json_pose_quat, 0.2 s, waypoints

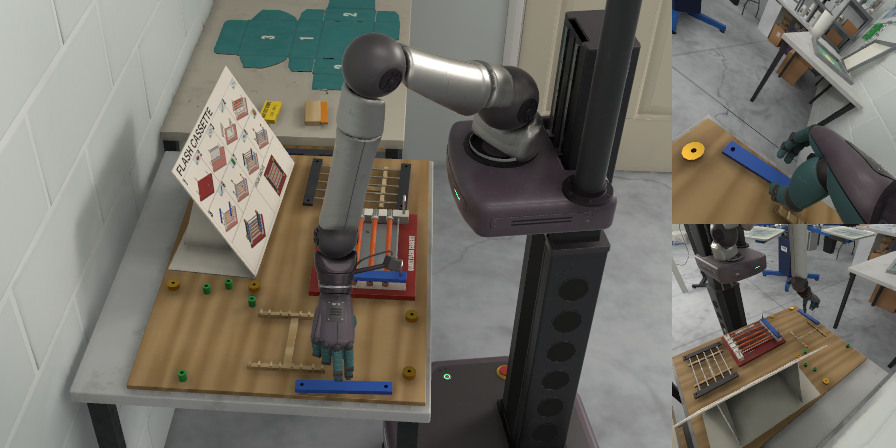R 385 266 74, -1 0 -100, 13 99 0, 34, tips 15 22 124, 24 71 125, 7 71 126, -10 40 66, -21 39 60. Base. Camera 482 1424 1345, -6 -77 -63, -100 9 -1
{"arm": {"position": [0.385, 0.266, 0.074], "rotation": [0.003, -0.066, -0.998, 0.000], "gripper": 0.034, "thumb": [0.015, 0.022, 0.124], "index": [0.024, 0.071, 0.125], "middle": [0.007, 0.071, 0.126], "ring": [-0.010, 0.040, 0.066], "little": [-0.021, 0.039, 0.060]}, "base": [0.000, 0.000, 0.000]}

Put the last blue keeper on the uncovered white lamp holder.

{"arm": {"position": [0.386, 0.272, 0.071], "rotation": [0.002, -0.066, -0.998, -0.001], "index": [0.024, 0.072, 0.125], "middle": [0.006, 0.071, 0.126]}}
